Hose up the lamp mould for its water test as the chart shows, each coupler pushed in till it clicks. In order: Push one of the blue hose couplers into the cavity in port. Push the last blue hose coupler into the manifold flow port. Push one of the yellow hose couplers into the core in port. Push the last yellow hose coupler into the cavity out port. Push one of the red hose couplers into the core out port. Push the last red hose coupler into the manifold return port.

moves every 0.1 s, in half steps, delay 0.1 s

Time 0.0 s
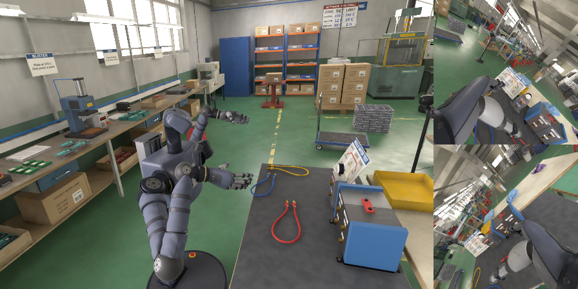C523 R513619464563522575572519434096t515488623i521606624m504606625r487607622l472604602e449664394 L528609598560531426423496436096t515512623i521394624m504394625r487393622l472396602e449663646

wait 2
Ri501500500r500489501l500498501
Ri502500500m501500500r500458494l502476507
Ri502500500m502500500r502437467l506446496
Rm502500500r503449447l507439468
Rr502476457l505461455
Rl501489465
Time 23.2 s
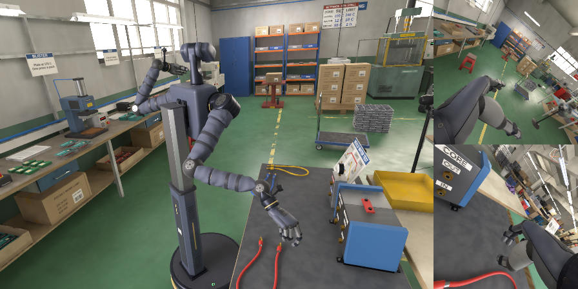C523 R559679432501596473572481434029t515525624i523569625m506568625r490540566l479539559e466627489 L445538691594531517519496402096t515512623i521394624m504394625r487393622l472396602e365592645

R574502674478460532500e553554536
R575498676488474513500e558554545
R575490678493482501500e560552551
R569486684505488493500e562546550
R556496693522494489500e561538543
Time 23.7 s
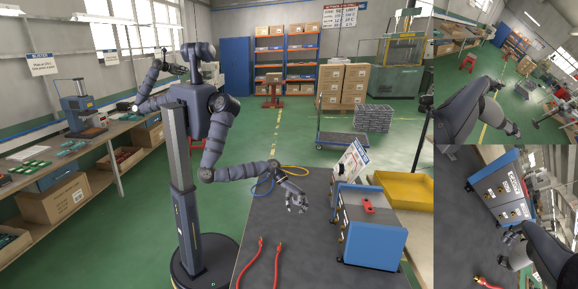C523 R579679479490588453593491465029t515525624i523569625m506568625r490540566l479539559e481641500 L445538691594531517519496402096t515512623i521394624m504394625r487393622l472396602e365592644

R539508699536500487500e558530537
R525506698541504489500e557524535
R513498690540504492500e557520535
R503490677537504491500e554516532
R494482664534504494500e552514532
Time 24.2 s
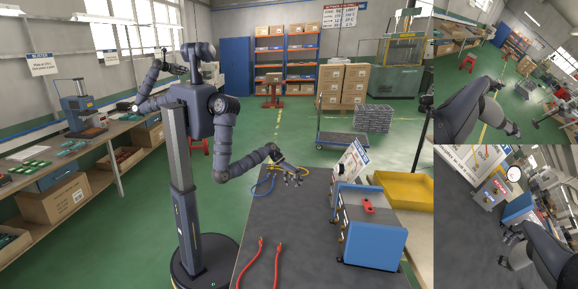C523 R589679531500598478593491463029t515525624i523569625m506568625r490540566l479539559e496649511 L445538691594531517519496402096t515512623i521394624m504394625r487393622l472396602e365592644

R485476648530502495500e550510531
R479474632527502495500e546508529
R473474616524504495500e544506526
R472474599520504496500e541502523
R471476583517502496500e537500521
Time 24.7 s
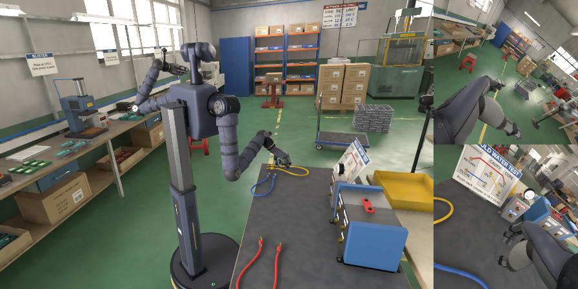C523 R584673571507600503591495459029t515525624i523569625m506568625r490540566l479539559e509652520 L445539691594531517519496402096t515512623i521394624m504394625r487393622l472396602e365592644

R472480569516502497500e531500518
R475482556511502498500e527500516
R478484545509502498500e523498514
R482488534507500499500e518498511
R487490522504500499500e514500507
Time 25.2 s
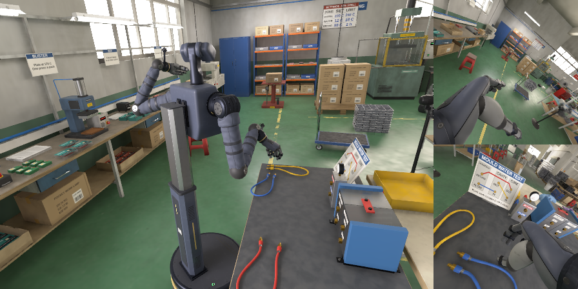C523 R577667589511598515590497456029t515525624i523569625m506568625r490540566l479539559e518652525 L445538691594531517519496402096t515512623i521394624m504394625r487393622l472396602e365592644

R492494512504500499500e508500503
R497498505
hold
hold
R504524507
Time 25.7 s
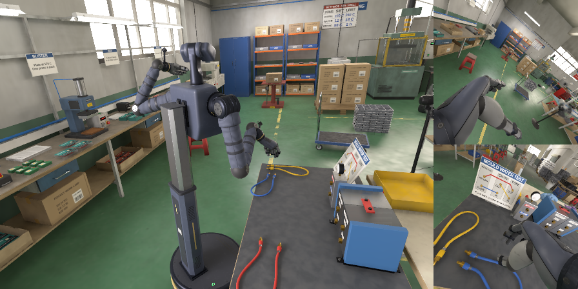C523 R575666592511598518590498456029t515525624i523569625m506568625r490540566l479539559e519652526 L445538691594531517519496402096t515512623i521394624m504394625r487393622l472396602e365592645

R507552515
R511576519
R511586522e498500501
R510586523e519496497
R513578521e524496500
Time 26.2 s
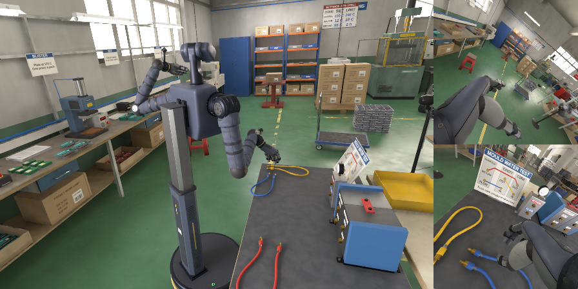C523 R577680596511598518590498456029t515525624i523569625m506568625r490540566l479539559e518652526 L445539691594531517519496402096t515512623i521394624m504394625r487393622l472396602e365592645

R512566516500500500500e517498507
R507554515e517498507
R504538510e520496504
R504526507e518496500
R503518503e511498501
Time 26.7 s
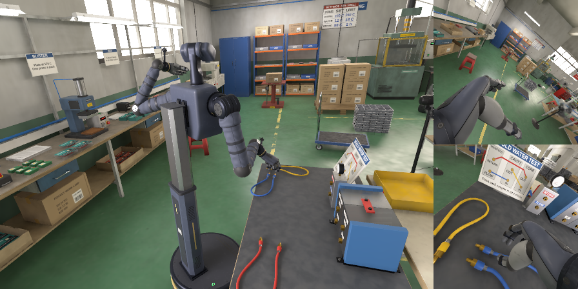C523 R580697601511598517590497456029t515525624i523569625m506568625r490540566l479539559e523651527 L445538691594531517519496402096t515512623i521394624m504394625r487393622l472396602e365592644

R501510502
hold
hold
hold
R506508510
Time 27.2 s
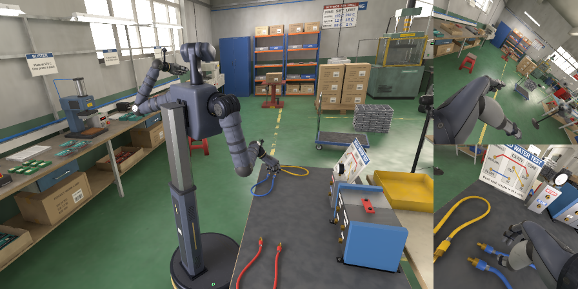C523 R580699601511598518590498456029t515525624i523569625m506568625r490540566l479539559e525651527 L445538691594531517519496402096t515512623i521394624m504394625r487393622l472396602e365592645

R514520519
R518532527
R518540527
R511540519
R506538510
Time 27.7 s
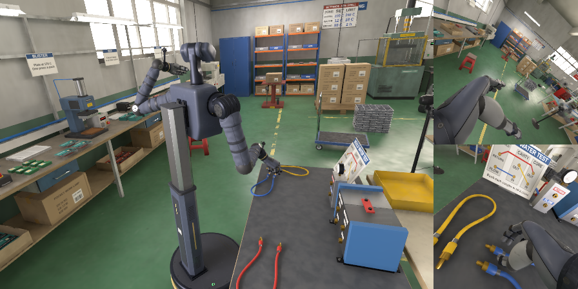C523 R584707607511598517590498456029t515525624i523569625m506568625r490540566l479539559e526651533 L445539692594531517519496402096t515512623i521394624m504394625r487393622l472396602e365592645

R503530503
R500522500
R500514500
R500508500
hold
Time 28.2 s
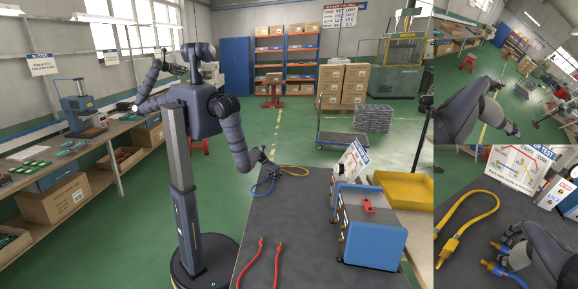C523 R584713608511598517590497456028t515525624i523569625m506568625r490540566l479539559e526651536 L445538691594531517519496402096t515512623i521394624m504394625r487393622l472396602e365592645

Rt500504499
Rt501508499i500497500m500497500r500501498l500500498
Rt501513497i500495499m500495499r500500497
Rt501514496i499493498m500493498l501500497
Rt502522492i499489497m500488496r500500497
R497504500t504531484i498483494m499483492r500500497l501501498
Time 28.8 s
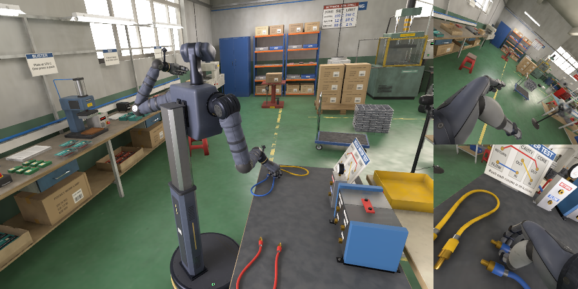C523 R584713608512598517590497456015t516535622i523565624m506565624r491540563l479539557e526651537 L445539691594531517519496402096t515512623i521394624m504394625r487393622l472396602e365592645

Rl500500498
Rt504531484i497481493m499481492r499500497l500500498
Rl500500498
Rr500501497l500501498
Rt504531483l500501498
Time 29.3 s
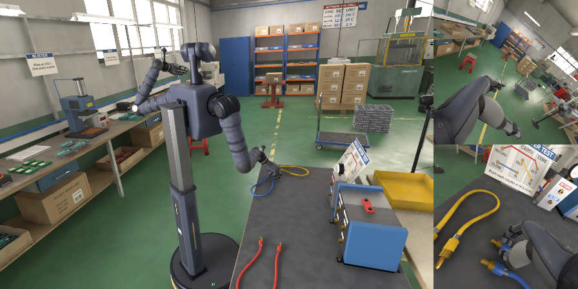C523 R584713608512598518590497456012t516537622i522564624m507564624r490540559l479540554e526651536 L445538691594531517519496402096t515512623i521394624m504394625r487393622l472396602e365592645

hold
R499500498t503530485i499482494m499483493r499501499l500501499
R499482498500504503500t503528486i499483494m499484493r499501499l500501499
R500458497503512503500t502526487i498484494e506498498
R504444486505522503500t501520492i498488497m499488495r500501499l500501499e519494489
R504442470505530503500t501516494i498491497m499490496e518496484
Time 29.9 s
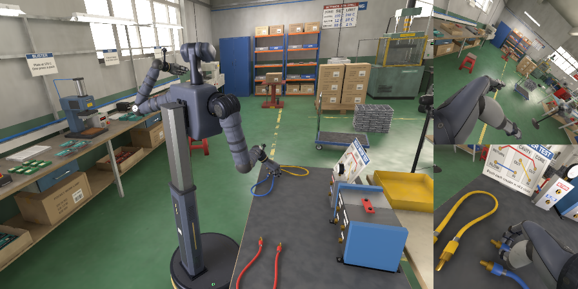C523 R584709607511598518588499453012t516537622i524564624m507564624r490542557l478541551e526651536 L445539691594531517519496402096t515512623i521394624m504394625r487393622l472396602e365592645

R505448448505534503500t501519493i499489497m499489496r500501499e502500475
R508456427506534500500t502522490i498489496m499488495r500501499e489502462
R511466411506534498500t503526488i498488495m499487494e474504454
R511472403506534495500t503525489i498488496e468502448
R512476397505532496500t503527488i499485495m499485493
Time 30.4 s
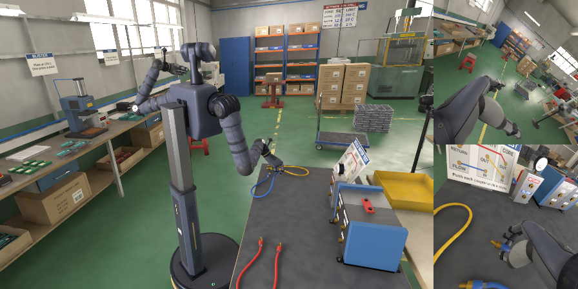C523 R586696592516597520570503429013t516536623i523563624m506564624r490543556l478542551e526651528 L445539692594531517519496402096t515512623i521394624m504394625r487393622l472396602e365592645

R512480395502530496500t502523490i499487496m499486494
R512484397502528496500t501517493i499490497m499489496
R512488397502526496500
R513492396500524497500e486486441
R512494395500524500500t502518493m500490496e488484444
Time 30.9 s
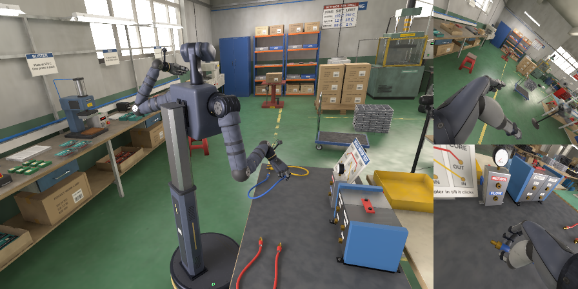C523 R590691565525595518549504413013t516535623i523563625m506563625r490543555l478542551e519650513 L445539691594531517519496402096t515512623i521394624m504394625r487393622l472396602e365592644

R513496393501526502500e485484449
R513500396503526500500e484484453
R513502396504524502500e483482456
R515504395505524503500e483482459
R515506395507524505500t500520493e484482463
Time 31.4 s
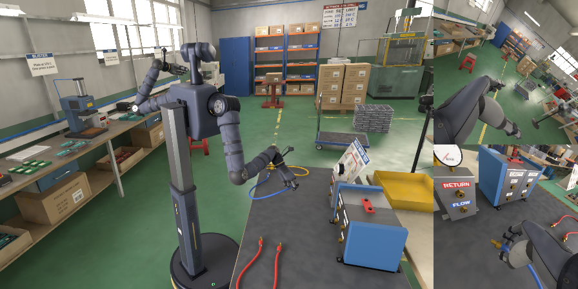C523 R594691537528595514528506404013t517535623i523563625m506562625r490543555l478542551e515645499 L445538691594531517519496402096t515512623i521394624m504394625r487393622l472396602e365592645

R515510395510526505500t501523491i499488496m500489495e487482466
R515514395514528507500t501526489i498487496m499487495e488484471
R515516395518528506500t501528488i498486496m499486494e489486475
R515518398521528506500t501527488e493488480
R518520402522528504500i498486495e503490485
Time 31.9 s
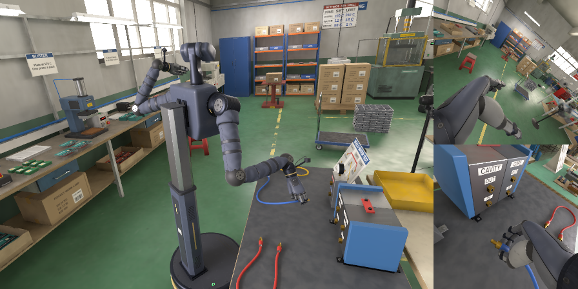C523 R598694509527595519503519402012t517535623i523563625m506562625r490543555l478542551e511641490 L445539691594531517519496402096t515512623i521394624m504394625r487393622l472396602e365592644

R523520411521528503500
R528520420520528501500
R539518438518526500500
R544516454514524498500
R543512471507516499500
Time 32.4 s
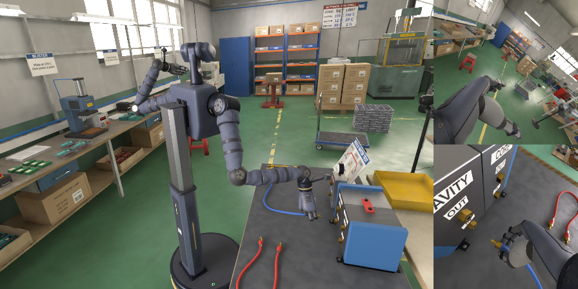C523 R605699487531590530478537410012t517535623i523563625m506562625r490543555l478542551e516639489 L445538691594531517519496402096t515512623i521394624m504394625r487393622l472396602e365592644

R537510484502510499500
R525504492
R510502496t500524490i499488496m500488495
Rt499518493i499491497m500491496
R502500499
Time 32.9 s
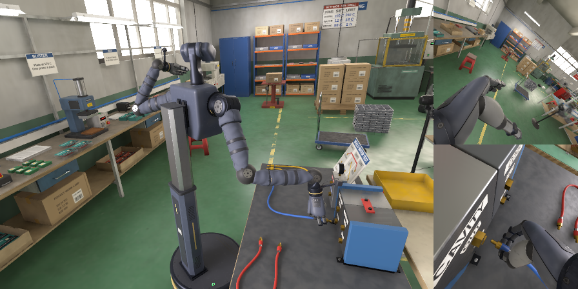C523 R614701482534589530471541413012t516535623i523563625m506562625r490543555l478542551e524639491 L445538691594531517519496402096t515512623i521394624m504394625r487393622l472396602e365592644

Ri499491497
hold
hold
R504498502499494498500
R508498501500490497500
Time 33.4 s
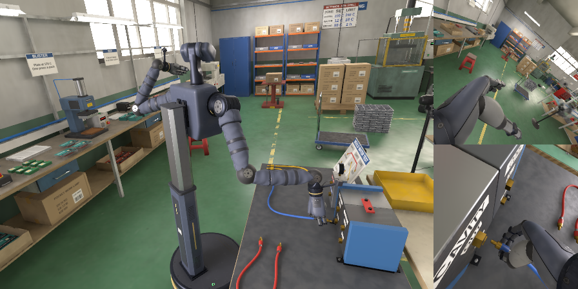C523 R614701482534589530471540413013t516535623i523563625m506562625r490543555l478542551e524639491 L445538691594531517519496402096t515512623i521394624m504394625r487393622l472396602e365592644

R511498498499488496500
R511500498499488496500
R510500499
R509500498e506494492
R507500496e508494493
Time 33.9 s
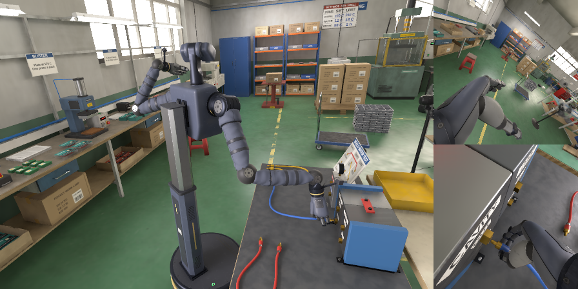C523 R617701482534588533480541411013t516535623i523563625m506562625r490543555l478542551e525638490 L445538691594531517519496402096t515512623i521394624m504394625r487393622l472396602e365592644

R507500496
R507498499500498500500
hold
R504498499t500522491i499489497m500489495
Rt500525489i499488496m500488494
